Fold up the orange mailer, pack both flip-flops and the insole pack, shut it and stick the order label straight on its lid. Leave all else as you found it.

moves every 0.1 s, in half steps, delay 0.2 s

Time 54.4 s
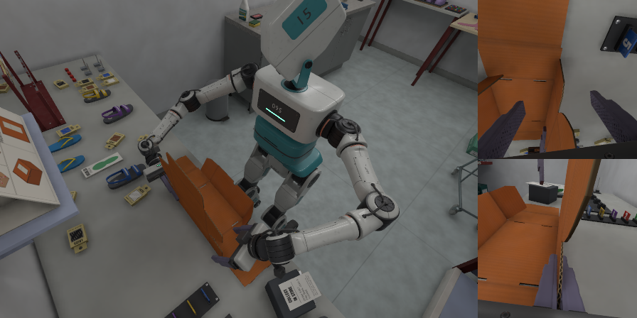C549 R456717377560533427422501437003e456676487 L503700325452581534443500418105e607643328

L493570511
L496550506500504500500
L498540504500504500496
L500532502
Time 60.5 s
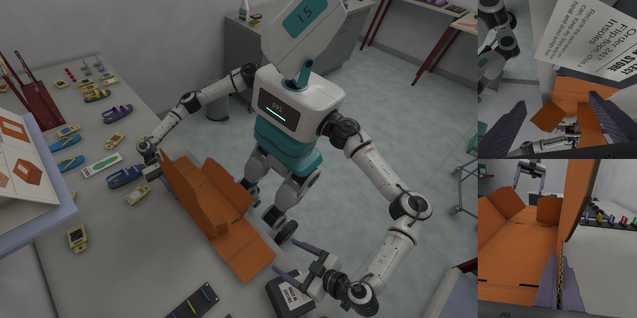C549 R455715378562524426423505437003e458677484 L553705319448561560434516426100e637650335

R496490502495500490500 L477538534489514507500
L453544562496504502510
L443546576
R500500500 L448540574500500500511
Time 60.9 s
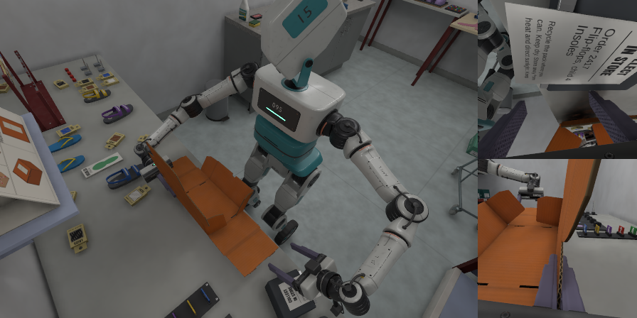C549 R453711379565513425424511436003e460678480 L551712322451564559423500437100e636652334

R502508496504500504500 L467508559498498500500
R504516494509500509500 L488472545496496500504
R504518494513500513500 L493460540490492501500
R504520494513500513500 L488468545486490501500
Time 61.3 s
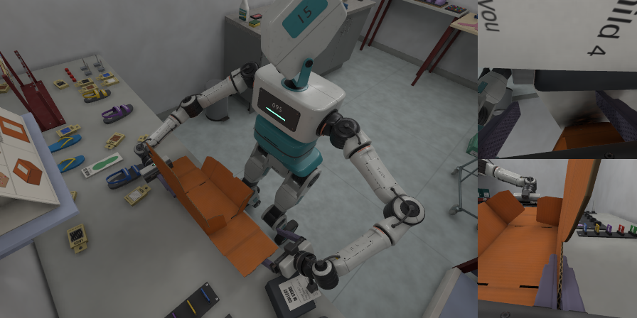C549 R453712378565515425424511436003e459678480 L541719338452565559423500436121e636654335

R502520496511502513500 L482474547484490499500
R500518496509502515500 L478478546484488497500
R502510498503502514500 L476484548482486496500
R504504500495502514500 L474488546480486494500
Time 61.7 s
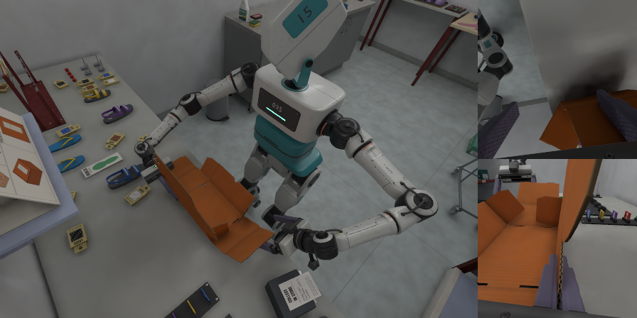C549 R455716377564528428424510436003e458676482 L539712347448571548428494431126e644649338

R504504502493502511500 L470494546478486494500
R502504502493502507500 L468498545476484494500
L468506545475484492500e448502476
L466510541475484492500e426502470
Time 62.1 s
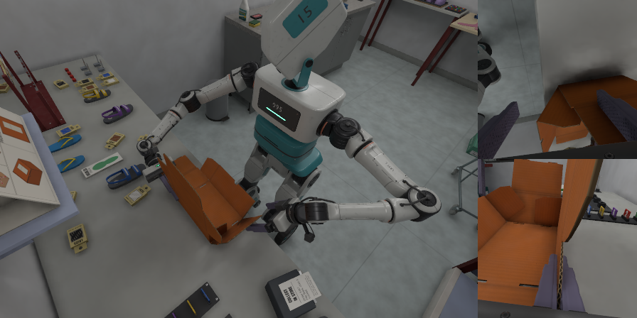C549 R455717378560533427422502437003e457675486 L533708357446579530436484425126e644648338

L459504511480488494500
L452496478486492499500
R500504498500500502500 L447490459488496501500
L447484463486496501500
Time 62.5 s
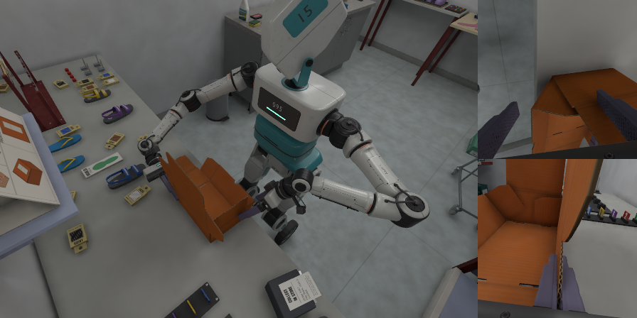C549 R456717378560532426422501437003e457675486 L525708364446584507445471422125e631648333

L450484472486498503500
R504504500 L453484486486500503500
L461488509484504499500
L463492529484508497500e430494494
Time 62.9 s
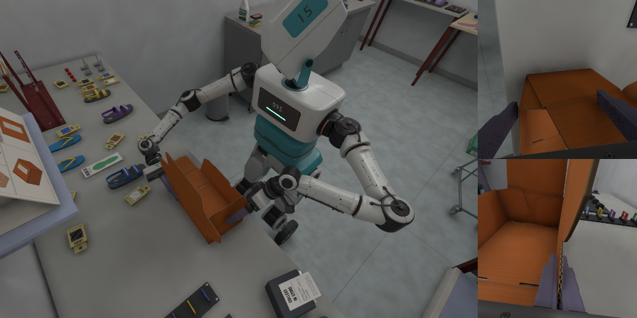C549 R455717378559532426422500438003e457675487 L513705357444583497448462424126e620649330

L467504537485510491500e422488495
L471516536488512481482e409490502
L481524531494512471500e413488507
L498528524501510464465e425486510
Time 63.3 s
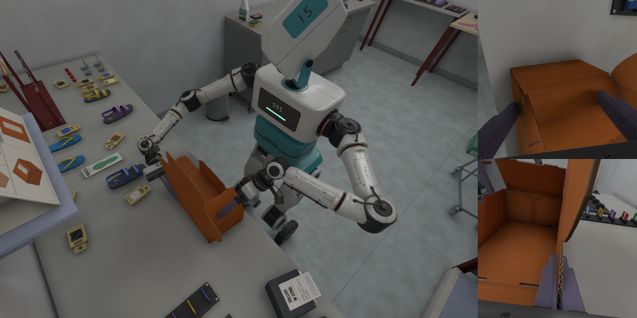C549 R455717378559532426422500437003e457676487 L506703360447584489443455431126e605647328

L513532513503506462500
L518530504503504462478
L521534494501502466500
L521538486499500470496
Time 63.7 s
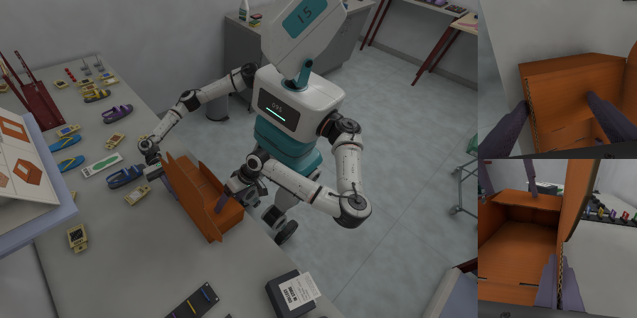C549 R455717378559532426422500437003e457676487 L504708366468594490429470436091e588644331

L523542484498500474500
L524538482498502480526
L527522488499508486500
L529508494501518490523
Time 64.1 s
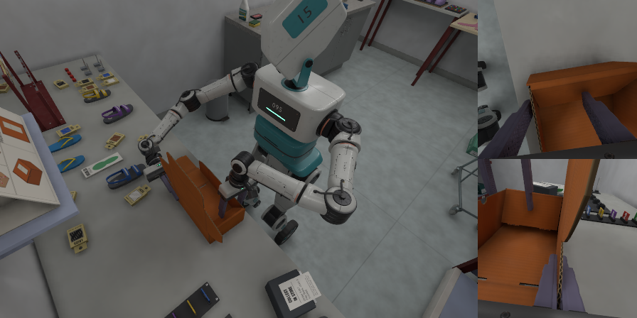C549 R456717378559532426422500437003e457676487 L508715364490599490423486437079e580645333

L525502488499534494500
L518502477494550498484
L512504471492558501500
L509506467490560501486
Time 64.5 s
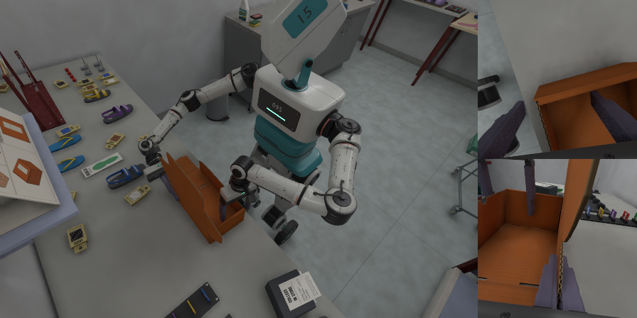C549 R456717377559532426422500437003e457676487 L513717362496599490413492451102e582645333

L497504464484562503500
L491504463480560502486
L483502464478560502500
L481500466476560502486
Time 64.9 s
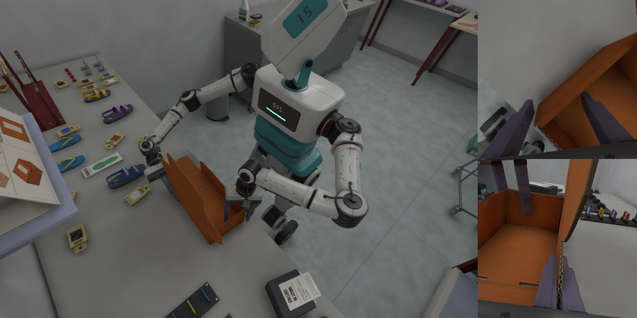C549 R456717377559532426422500438003e457676487 L514718356488598486401487497076e588645331

L474500474474558504500
L472498478470556501496e498486500
L467498483470556503500
L465500485469552505500
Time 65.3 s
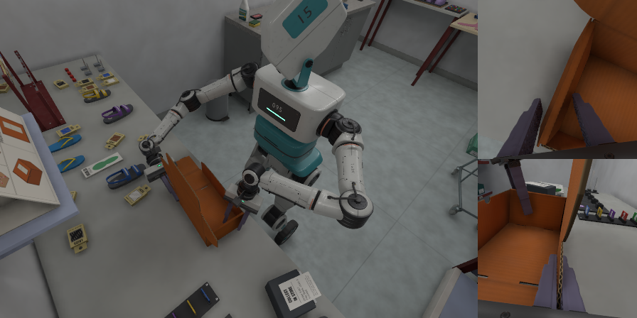C549 R456717377558532425421500439003e457676488 L509718350476595478411488544049e591644330

L465506483469536509500
L463510481472518518500
L464516479476508522500
L466518477478502524474
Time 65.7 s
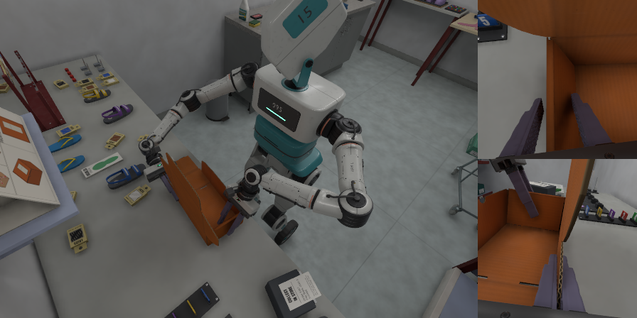C549 R456717377558532426421500438003e457676488 L502718347462587468434498575046e590643330

L481512482487500517500
L499502488496500506460
L505500492500498500460
L502500494500498500462
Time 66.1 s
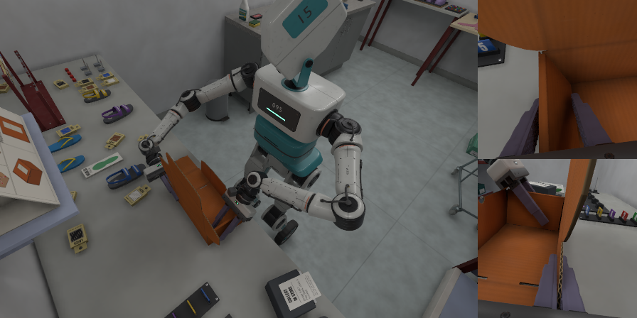C549 R456717377559532426422500438003e457676487 L495721343448574458437500578046e589648331

hold
R500504504502498502540
R499504508502496502540
R503504512502492502540
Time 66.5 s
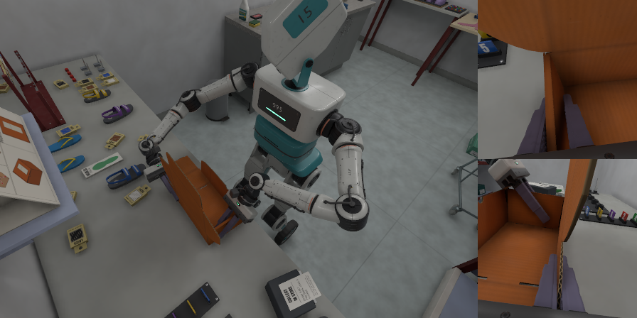C549 R456717377559532426422500438003e457676487 L496721342447574459437498578018e591648330

R502504528506488504540
R494500544509482509540 L500502498
R489496563511474513540
R489496577513470515540
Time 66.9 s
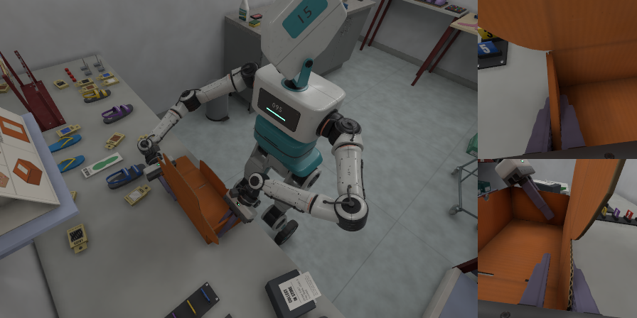C549 R455717380561534429424500435034e456675488 L496721342447574458437499578009e591648330

R489498587515466517540
R489496585515466517540
R493498554509478511540
R498500518
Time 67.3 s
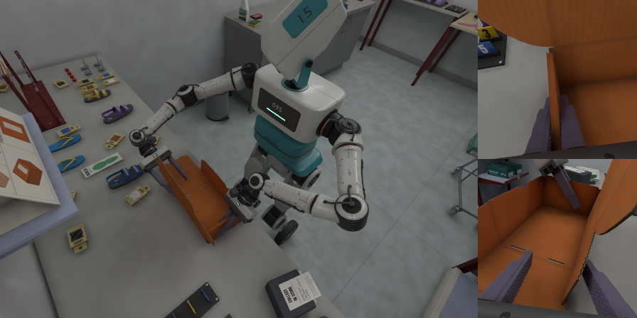C549 R453717396570548447440499420088e454668488 L496721343447574459438499579009e591648330

R500500502
hold
R504500502
R516500521500494500500
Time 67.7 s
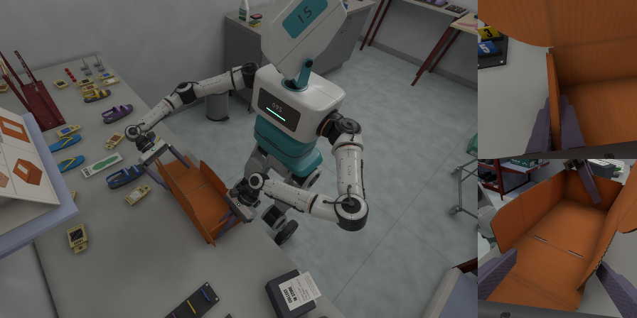C549 R452716403572553456448500415128e453666488 L496721342447574458437499578009e591648330

R531502541500486500500
R540502546500484498500e497494536
R545500540500486498500
R542498524500496500500
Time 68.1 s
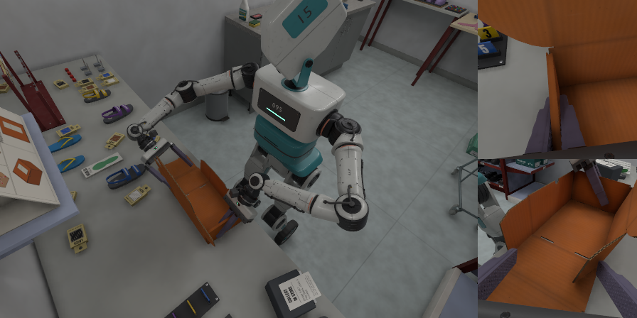C549 R455716408574553459452500412128e453666492 L496721342447574459438499579009e591648330

R540500505500508500500
R533500487500528500500
R524500474500544500500
R501498460500538498500
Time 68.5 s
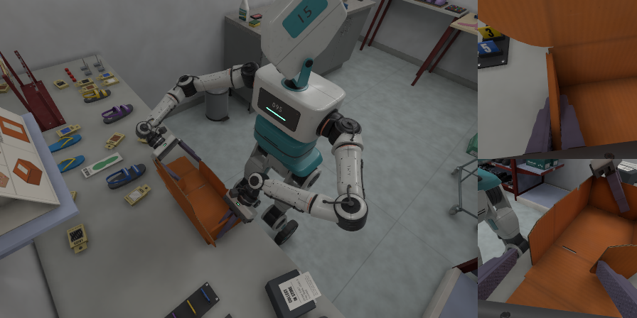C549 R465717413575553461454500411128e453665502 L496721342448574458437499577009e591648330

R480498448498528498500
R485500439498522500500
R503500438500520500500
R527498436500516500500
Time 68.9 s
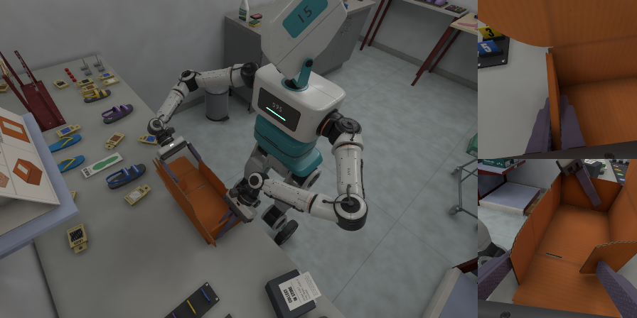C549 R466716405561553441431500428128e454665512 L496721342448574458436500577009e590648330

R546498434498512500500
R552496432498508500500
R543498443498506500482e495498463
R521492470498504500500e496492482
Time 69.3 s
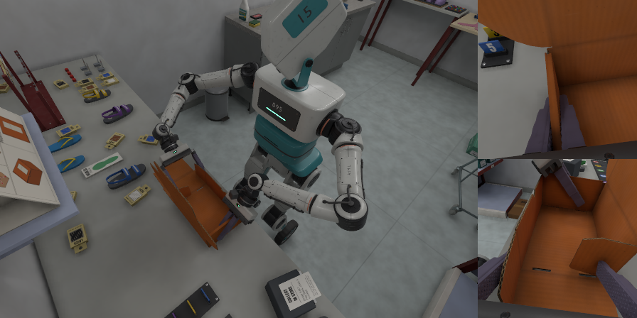C549 R470717392554553435423500436128e453666507 L496721340449574456435500576009e590648330

R494484499498504500460e498492506 L497502514502506500500
R467468529
R449452554500502500490
R440450565502506498460
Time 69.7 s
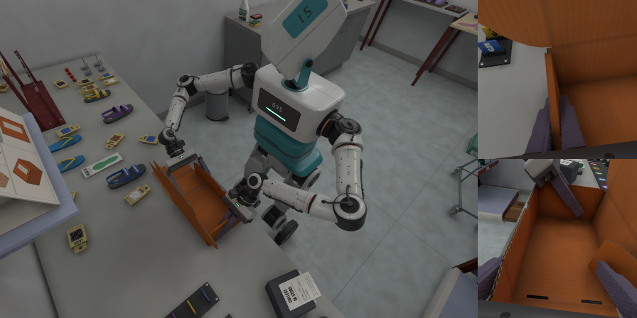C549 R475715386553553434422501437128e453665503 L496721341449574457435499576009e590648330

R436456567507514493469
R432466571513524485500
R430472572518534479460 L500500502
R426476572520542476467
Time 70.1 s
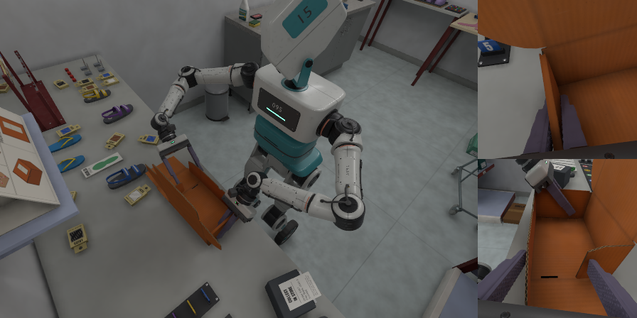C549 R464706399551553432418504442108e453660516 L496721342450574456435500576011e589648331

R428480572522544472480
R432484571522544472500
R436486567522544472465
R445488562521546470500
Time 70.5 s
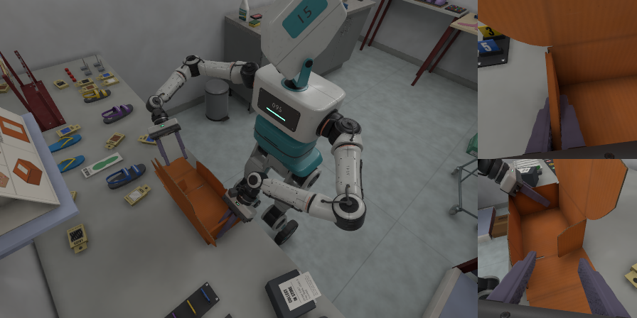C549 R448700415539555426408527471068e458653530 L496721342449574457436500577009e590648330

R455494556519548469485
R470500548517548469500
R480504542517548467488
R485506539515550467500
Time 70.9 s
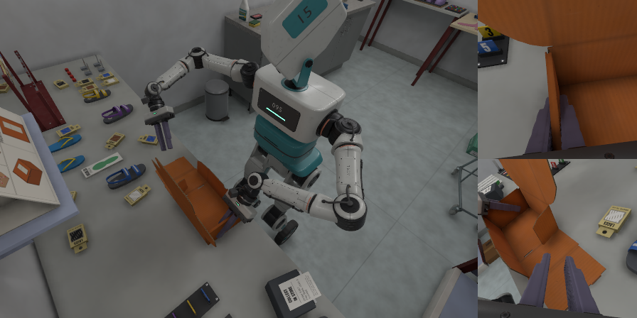C549 R436698429526559424414550510019e463648541 L496721342448574458436500577009e590648330

R487508535512548471500
R494506522508530481500
hold
hold
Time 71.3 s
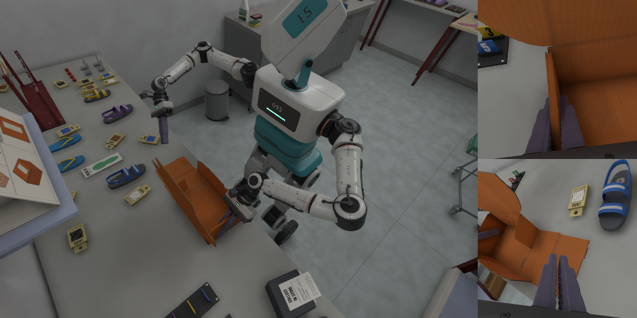C549 R432699438511563423438565544005e470645549 L496721342448574458436500577009e590648330

hold
R523508486491472517524
R546516474479446536540
R555520469472438542540
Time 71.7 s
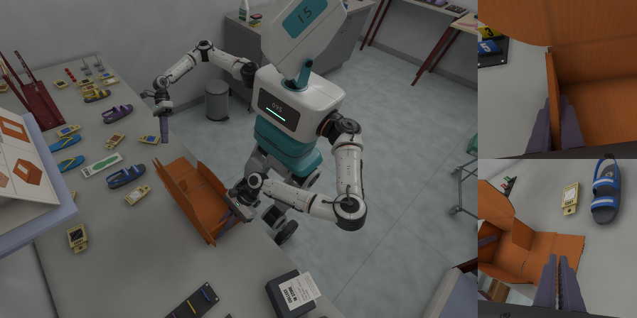C549 R432699439510564424442566547005e470645550 L496721342448574458436500577009e590648330

R553520470472436542540
R553518468474436542540
R555518469472438542540e473518462
R555520471472438542529e473518458
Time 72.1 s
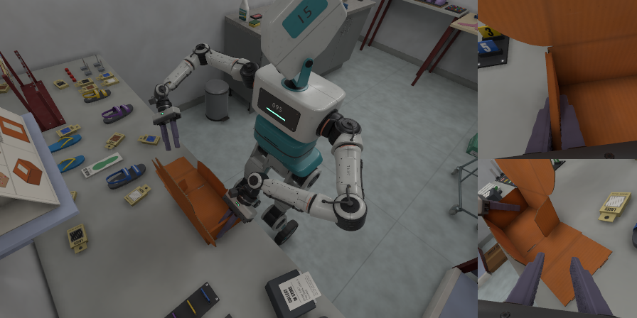C549 R443703433528555421413549504050e467648545 L496721342448574458436500577009e590648330

R553518470474438542523e474522454
R549524468479448536500e478524456
R545530468482460529500e481524458
R537540469491480515500e487520467
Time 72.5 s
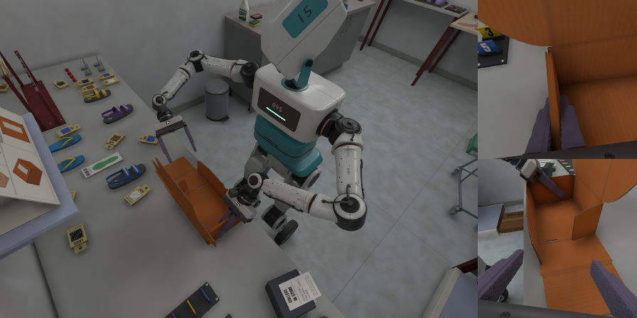C549 R455707426547552429413516454113e461653536 L496721342448574458436500577009e590648330

R527544468498498504488
R517540467500504500500
R505534468500506500470
R491522467500506500500
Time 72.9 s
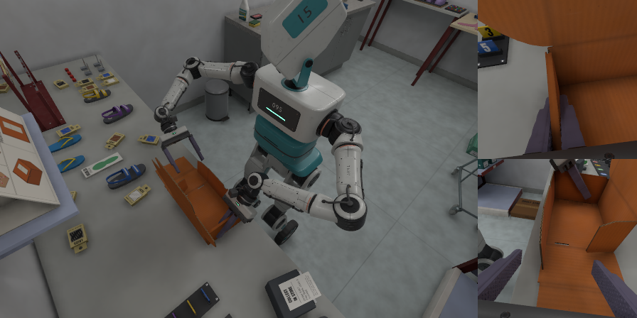C549 R463716418553553433421500438113e458657528 L496721342448574458436500577009e590648330

R481510464500506500470
R477502462
R481498458500504502494
R492494457
